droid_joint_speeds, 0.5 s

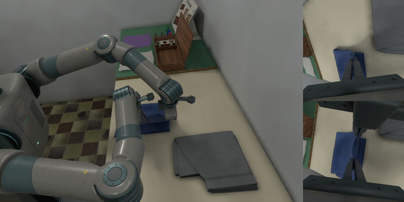R joints 94 28 -90 117 80 -65 101, 569 27 101, 23 41 -88, -12 -89 -45, 8. L joints 108 -7 -119 61 -74 95 53, 684 11 102, 3 45 -89, -12 -88 -45, 6. Torso joints 568. Base. Camera 539 -703 810, 8 76 -64, 98 -19 -10

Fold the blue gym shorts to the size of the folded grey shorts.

[-0.18, 0.26, -0.05, 0.14, -0.18, 0.26, -0.07, 0.96, -0.17, -0.27, -0.10, -0.32, -0.06, 0.10, -0.02, 0.97, -0.003, 0.000, 0.000, 0.000]
